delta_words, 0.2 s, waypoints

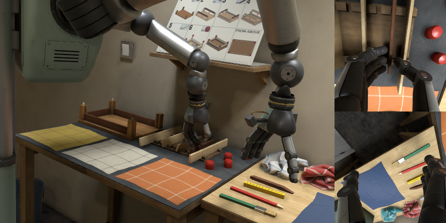R 291 313 824, 0 100 0, -47 0 88, 126, tips 0 -75 145, 23 74 147, 0 74 147, -23 74 147. L 155 415 1274, 14 97 20, 80 1 -59, 13, tips 0 16 145, 23 -15 146, 0 -14 146, -23 -15 147. Base. Camera 480, 2 24 97, 100 -9 0

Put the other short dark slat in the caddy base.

R right 0 tipaway 0 L right 1 down 1 tipaway 0t500501499i500500500m500500500r500501499 B500500500
